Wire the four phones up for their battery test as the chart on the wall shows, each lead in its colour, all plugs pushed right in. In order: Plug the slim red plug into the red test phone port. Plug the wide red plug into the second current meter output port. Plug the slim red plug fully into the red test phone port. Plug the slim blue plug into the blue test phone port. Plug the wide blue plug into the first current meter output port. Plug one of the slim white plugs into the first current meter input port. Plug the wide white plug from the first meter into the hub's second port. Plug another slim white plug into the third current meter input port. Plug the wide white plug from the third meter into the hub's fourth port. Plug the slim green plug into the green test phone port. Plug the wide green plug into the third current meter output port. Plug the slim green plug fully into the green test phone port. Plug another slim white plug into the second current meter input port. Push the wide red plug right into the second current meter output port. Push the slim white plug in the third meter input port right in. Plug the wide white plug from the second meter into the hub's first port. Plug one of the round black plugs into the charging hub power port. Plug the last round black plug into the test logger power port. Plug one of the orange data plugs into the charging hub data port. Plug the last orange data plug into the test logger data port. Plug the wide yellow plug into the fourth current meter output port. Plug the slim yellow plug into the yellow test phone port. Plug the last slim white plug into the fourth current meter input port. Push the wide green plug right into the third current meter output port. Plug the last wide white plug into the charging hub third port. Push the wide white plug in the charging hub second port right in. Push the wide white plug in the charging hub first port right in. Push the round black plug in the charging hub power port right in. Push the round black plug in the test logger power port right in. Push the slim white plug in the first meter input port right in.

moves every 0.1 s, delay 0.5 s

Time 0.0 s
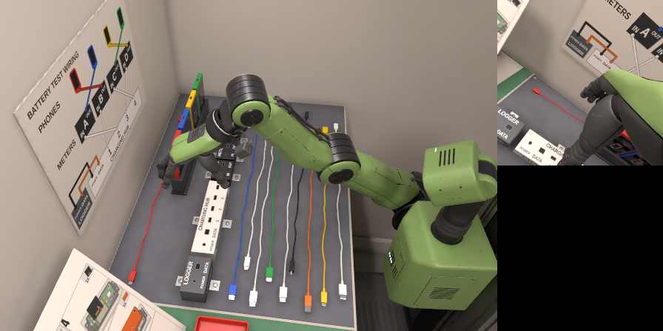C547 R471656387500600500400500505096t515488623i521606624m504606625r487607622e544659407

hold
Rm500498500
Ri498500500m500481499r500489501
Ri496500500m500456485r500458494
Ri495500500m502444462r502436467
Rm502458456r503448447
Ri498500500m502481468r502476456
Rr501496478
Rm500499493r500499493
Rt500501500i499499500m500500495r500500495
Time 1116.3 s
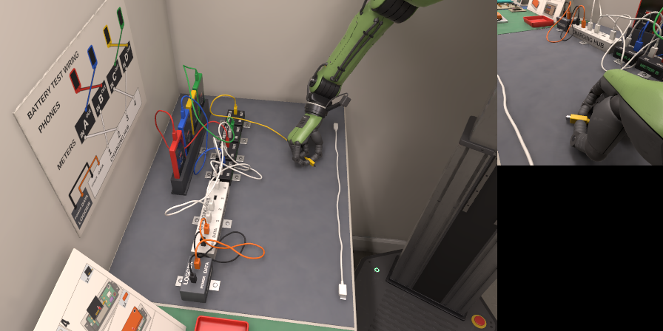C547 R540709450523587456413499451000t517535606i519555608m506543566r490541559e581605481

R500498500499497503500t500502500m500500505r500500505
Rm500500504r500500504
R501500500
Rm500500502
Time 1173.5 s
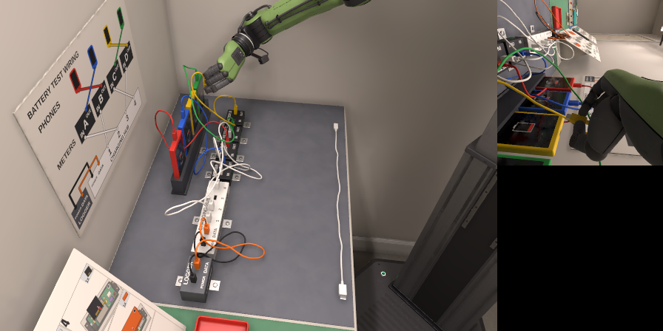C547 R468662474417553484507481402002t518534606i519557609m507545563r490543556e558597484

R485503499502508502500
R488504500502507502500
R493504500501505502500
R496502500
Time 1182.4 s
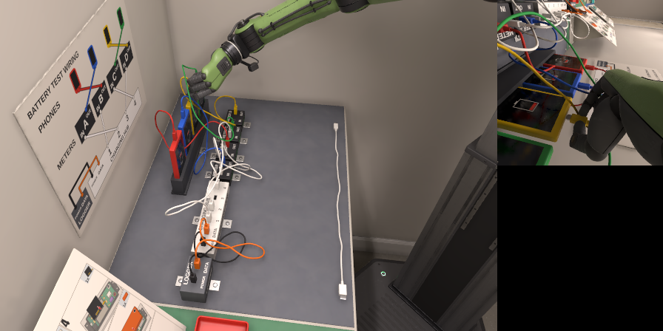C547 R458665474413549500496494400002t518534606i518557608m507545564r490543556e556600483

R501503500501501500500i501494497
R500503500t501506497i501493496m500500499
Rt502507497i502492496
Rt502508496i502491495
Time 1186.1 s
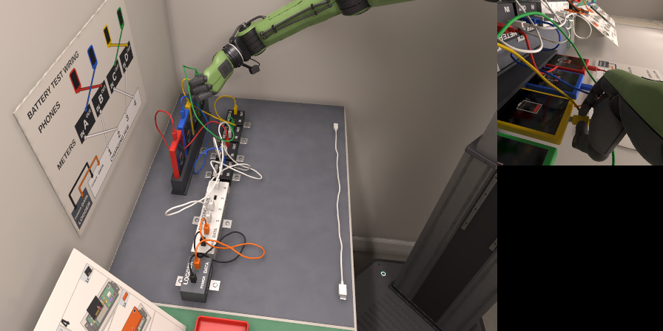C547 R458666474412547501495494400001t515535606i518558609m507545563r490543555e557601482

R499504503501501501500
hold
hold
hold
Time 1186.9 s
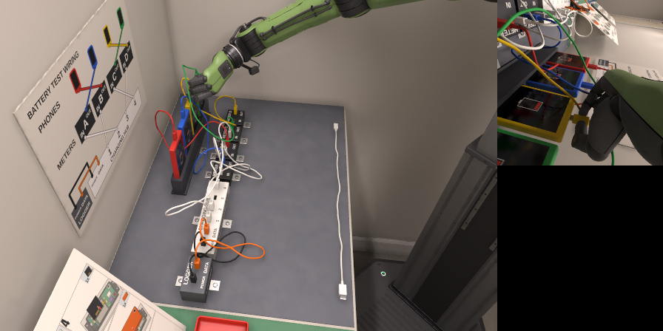C547 R458666474411546502495494400001t516535606i518558609m507545563r490543555e557602482

hold
R501506503500501500500
hold
R500506503
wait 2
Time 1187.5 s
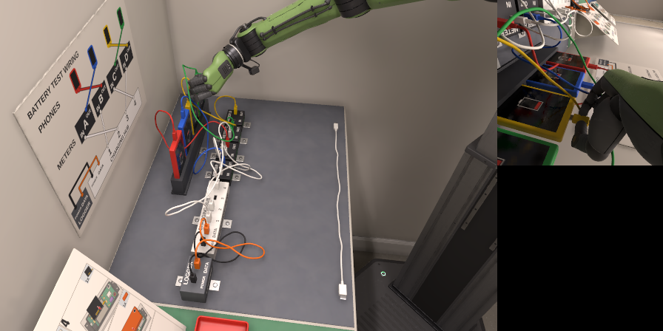C547 R458666474411545502494494400001t516535606i518558609m507545563r490543555e557603482

hold
hold
R500507503500501501500
hold
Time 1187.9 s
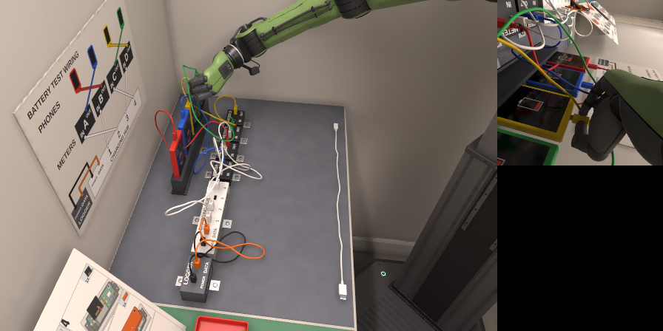C547 R458666474411545503494494400001t516535606i518558609m507545563r490543555e557603481

R500507503
R500507504501501500500
hold
hold
R501506503
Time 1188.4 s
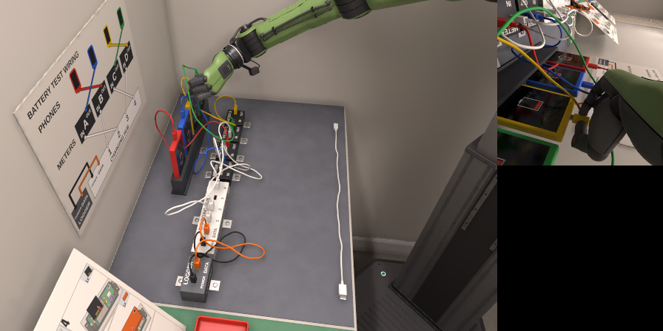C547 R458666474410544503494494400001t516535606i518558609m507545563r490543555e557603481

R501506502
hold
hold
R502506502
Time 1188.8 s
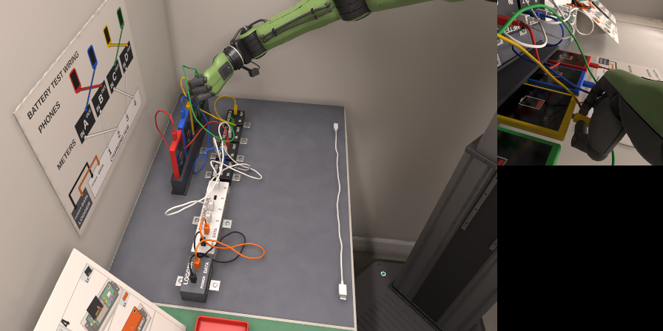C547 R457667475410544504493495400001t516535606i518558609m507545563r490543555e557604481

hold
R501507501
R501507502500500499500
R501506502
hold
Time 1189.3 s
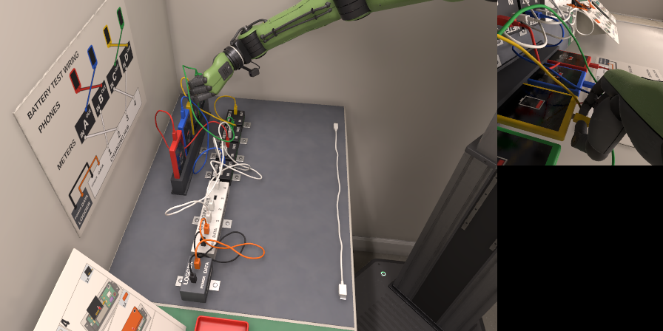C547 R457667474410544503494495400001t516535606i518558609m507545563r490543555e557604481

hold
R501504501
hold
hold
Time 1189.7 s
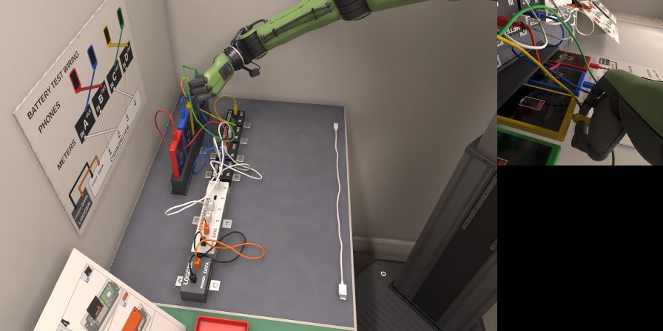C547 R458667474410544503494495400001t516535606i518558609m507545563r490543555e557604481

R500505500
hold
R501505500500501501500
hold
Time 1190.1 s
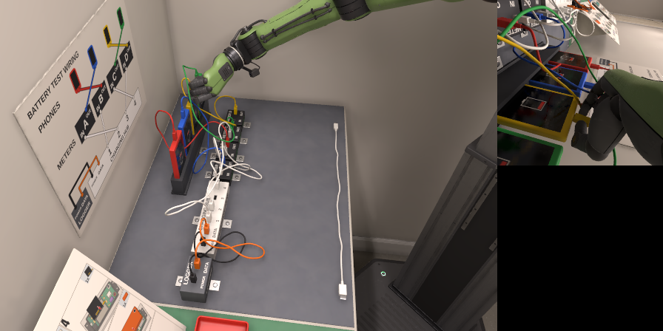C547 R458668474411545503494495400001t516535606i518558609m507545563r490543555e557604481

hold
hold
R500505500
hold
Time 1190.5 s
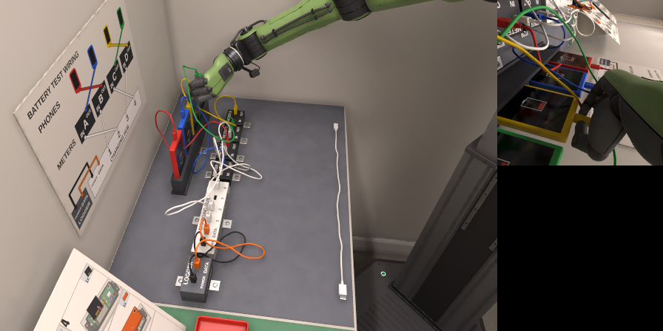C547 R458668474410544503494495400001t516535606i518558609m507545563r490543555e557604481

R500506500
hold
hold
R501506500
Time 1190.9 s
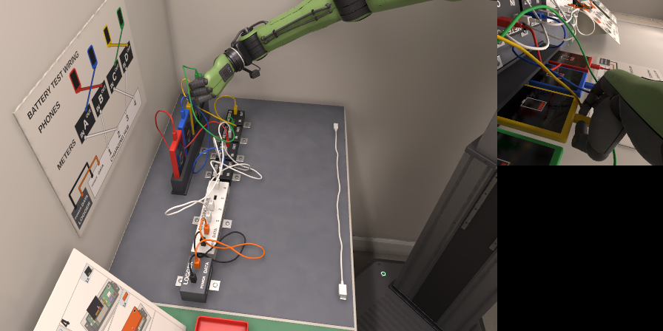C547 R458668474410543504493495400001t516535606i518558609m507545563r490543555e557604480

hold
hold
R499503500t505518489i504481487m500500501r500500501
R498500500t504510495i502490493m500499505r500498505
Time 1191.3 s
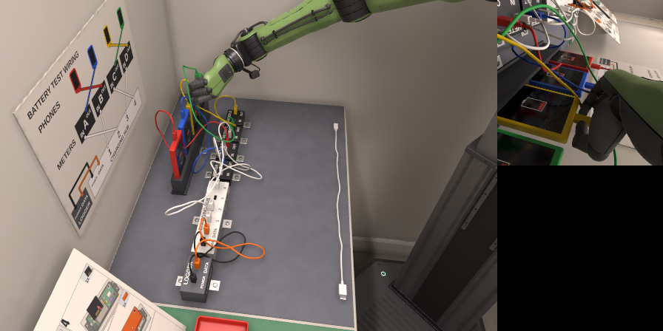C547 R458668474410543504493495400001t515535606i518558609m507545563r490543555e557605481

R498500500500499500500t503500500i500501498m500498508r500497507
R500500499t502496501i499505499m500500506r500499506
R503500499500499500500t502495502i499506500m500500504r500499506
R505500499499498499500t501496501m500500502
R507497500499496499500i500502500m499500502
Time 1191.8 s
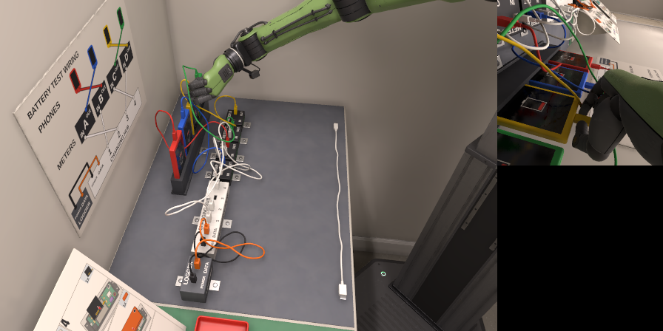C547 R457668474410544504493495400001t515535606i518557609m507545563r490543556e557605481

R510495500499494499500t500500499i500499500m499500503r500500501
R516492500497491498500i500499500
R521491500496488498500m500500502
R516493500497492499500
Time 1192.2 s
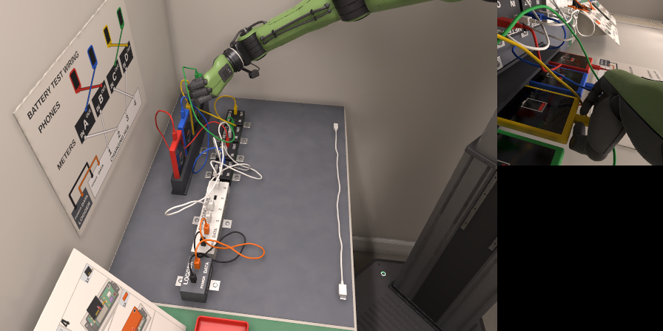C547 R458668474410544502495494400007t517531607i518562608m507544570r490540564e557604481

hold
hold
hold
R509500496501494502500i500501500
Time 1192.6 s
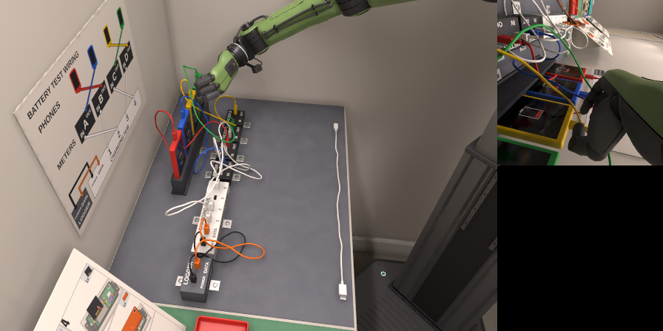C547 R463666473412546491505491401007t518531606i518563608m506543573r490540566e557602483

R520500491501487504500
R533498485501480507500
R542496479500476510500t500499500
R547494472498474512500
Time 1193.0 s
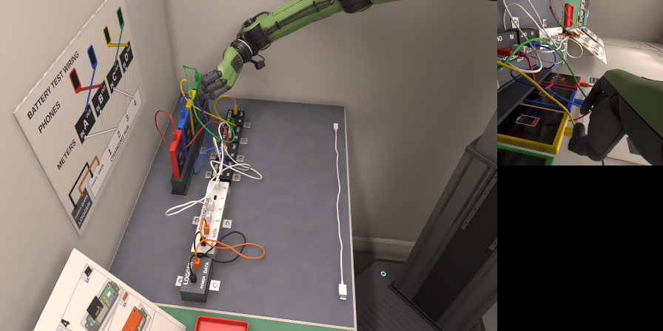C547 R466665473413547486510489401007t518531606i518563608m506543574r490540566e558600484

R547493465497475513500
R540495456497479515500
R532499448499485515500
R520506445502493515500
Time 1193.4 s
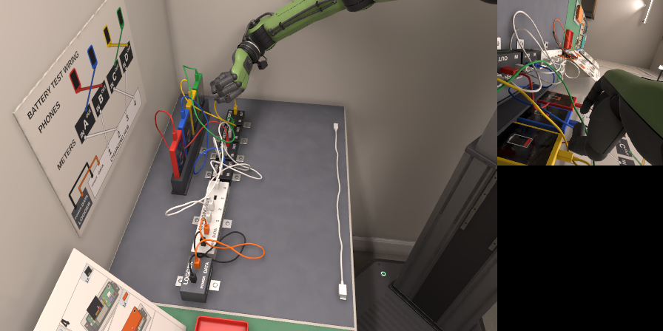C547 R476664468414540468532492406008t518531606i518564608m506543574r490540566e560600485

R510510446506499514500
R504513452509503513500
R500513459511507511500
R498512466512509510500
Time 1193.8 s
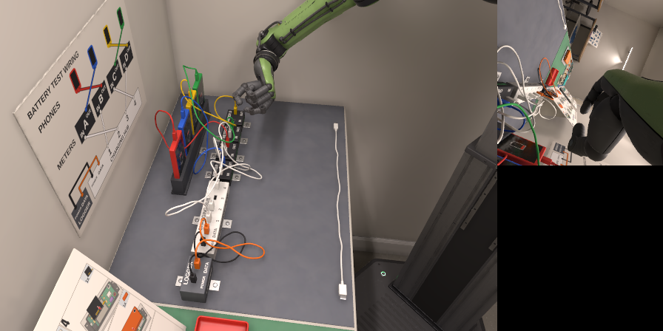C547 R494662451423521440562499421009t518530606i518564608m506543574r490540566e564599488

R497510472513509509500
R497508476514509508500
R498507480515510508500
R498507483516510507500
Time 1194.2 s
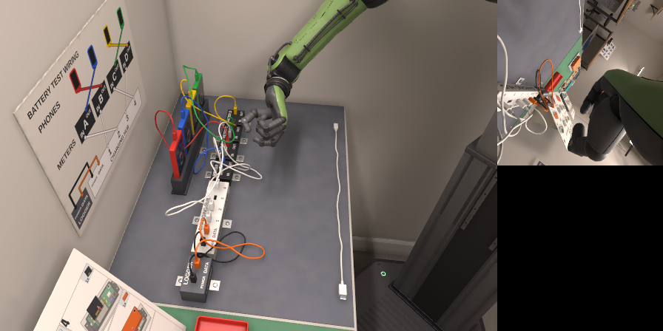C547 R498666429420511441560519422009t518530606i518564608m506543574r490540566e569600490

R499505487516510506500
R499504490517510505500
R500502493517510504500
R500502495518509503500
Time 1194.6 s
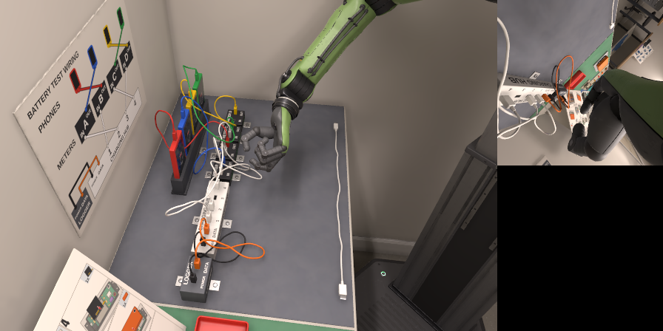C547 R496670418411510455544542421009t518530606i518564608m506543574r490540566e573604489

R500501497518509502500
R500501498518510501500
R500501498518510499500
R500502496518509498500
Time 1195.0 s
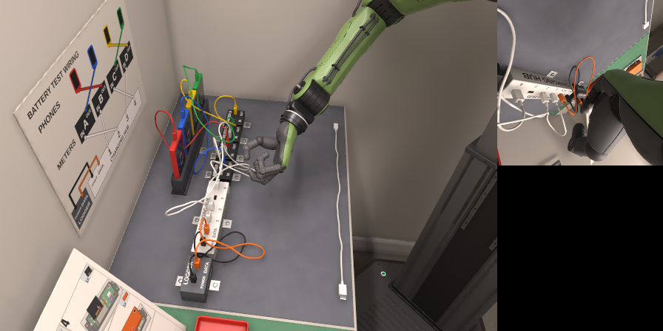C547 R495672413405510472528564428009t518530606i518564608m506543574r490540566e578610486

R499502494518508496500
R499503493514506496500
R499502493509503496500
hold
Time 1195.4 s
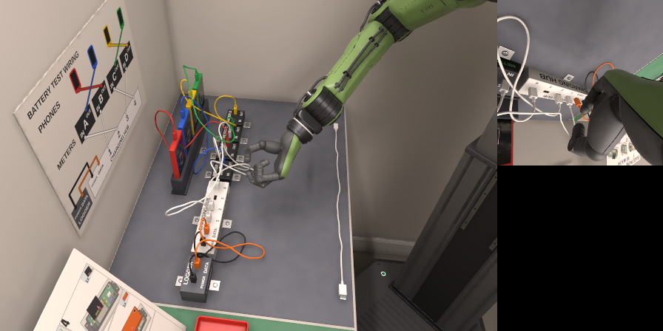C547 R495673413402513488517582445009t518530606i518564608m506543574r490540566e583618481

hold
hold
hold
hold
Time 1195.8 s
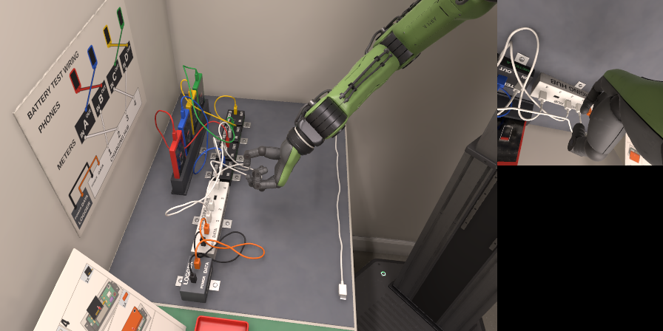C547 R495674411402519501517591463009t518530606i518564608m506543574r490540566e585629469

R500495499e500496499
R500487500e500488499
R500479500e500481500
R500477500e499478500
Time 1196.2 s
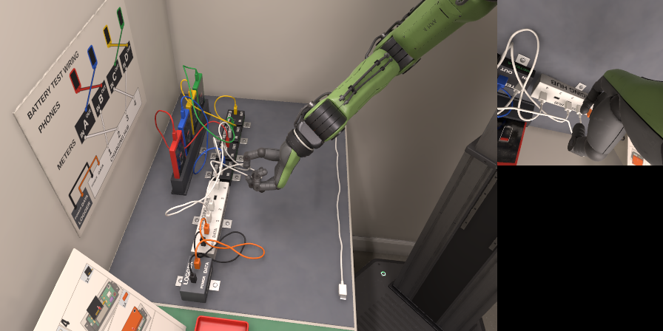C547 R495674410402520502518592465009t518530606i518564608m506543574r490540566e585631467

R500479500e500479499
R500486500e500485499
R500494500
hold
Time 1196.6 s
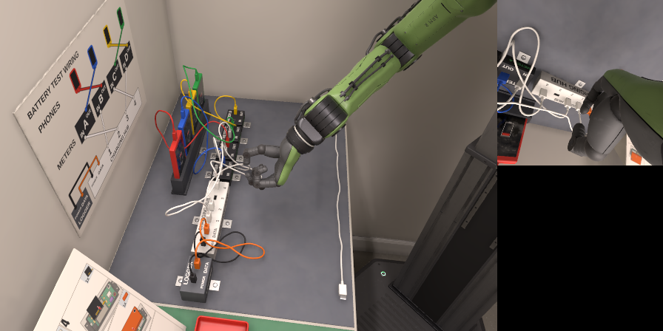C547 R495670410402520502518592465009t518530606i518564608m506543574r490540566e585628467

hold
hold
hold
B500500495
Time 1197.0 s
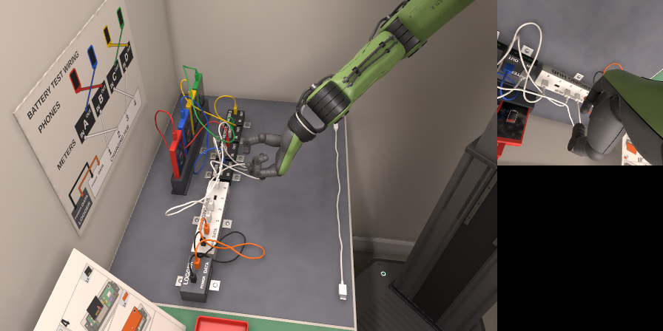C547 R495663410402520502518592465009t518530606i518564608m506543574r490540566e585620467

B500500483
B500500467
B500500452
R501500502 B500500441
B500500433
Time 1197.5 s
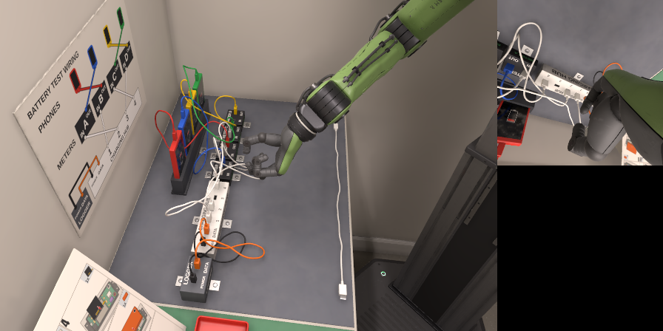C547 R495663410402520502518592465009t518530606i518564608m506543574r490540566e585620467

B500500429
R500499500 B500500428
B500500431
B501500438
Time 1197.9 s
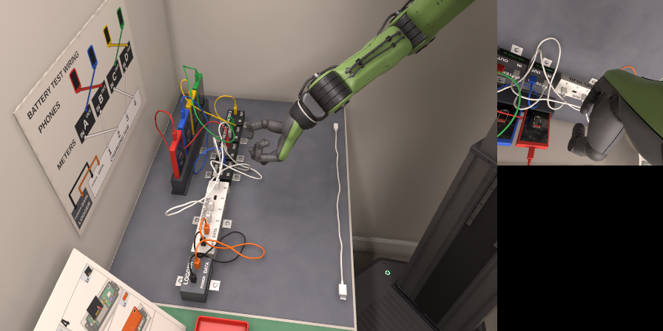C547 R497663426403520513514592463009t518530606i518564608m506543574r490540566e591620471

B501500448
B500500460
R499500499 B500500475
hold
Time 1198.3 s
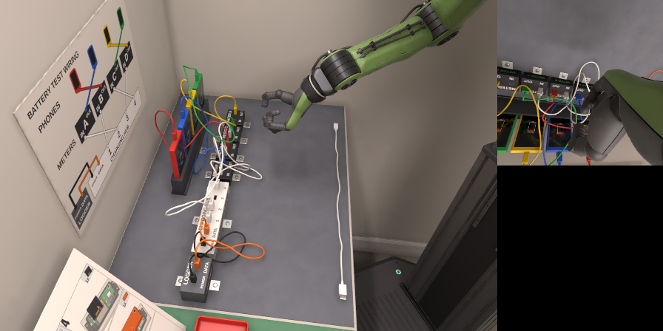C547 R507663455408520533506592461009t518530606i518564608m506543574r490540566e608619479

R499500498
hold
hold
hold
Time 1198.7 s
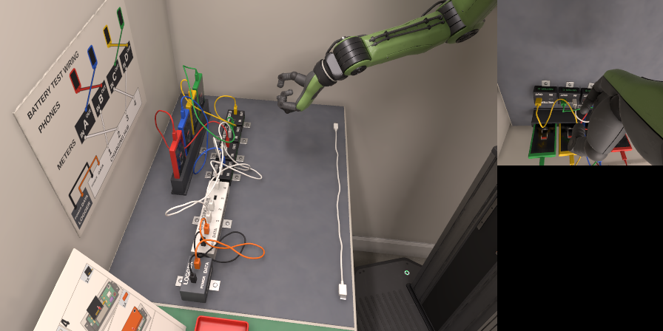C547 R516663473413520546500592460009t518530606i518564608m506543574r490540566e622619483

hold
R503508501504500495500
R506517503507501489500
R512526504510500482500
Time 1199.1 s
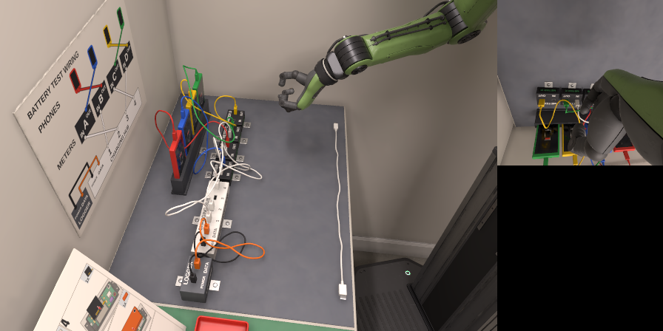C547 R516663473414520546500592460009t518530606i518564608m506543574r490540566e623620483

R517531504512499477500
R522531505512498474500
R524529505510497473500
R527526505509496473500
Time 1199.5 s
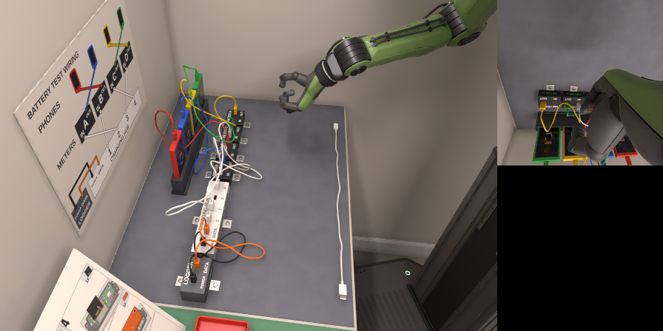C547 R517665474415523547505593464009t518530606i518564608m506543574r490540566e623620482

R528523505507496472500
R529521506506496472500
R530519506505496472500
R531516507504497472500
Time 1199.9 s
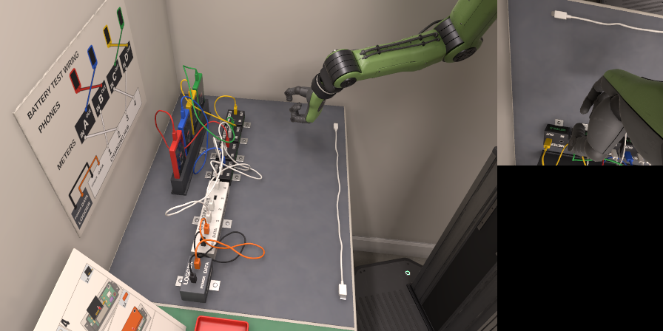C547 R526679476425542551537591480009t518530606i518564608m506543574r490540566e619626473

R531514507503498472500
R531512507502499471500
R530512507501500471500
R527513506499502472500
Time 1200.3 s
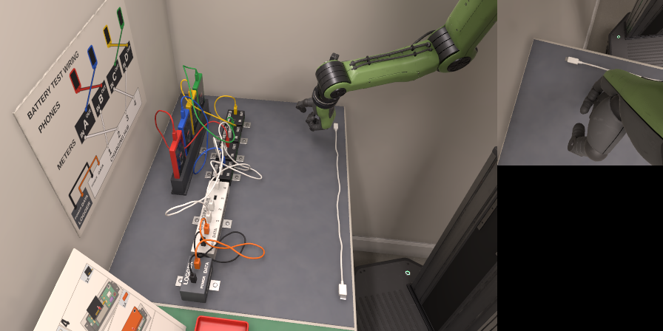C547 R539689478443564552571570492009t518530606i518564608m506543574r490540566e615629467

R523514504499504474500
R515512502499504481500
R507508500499504489500
R502504499
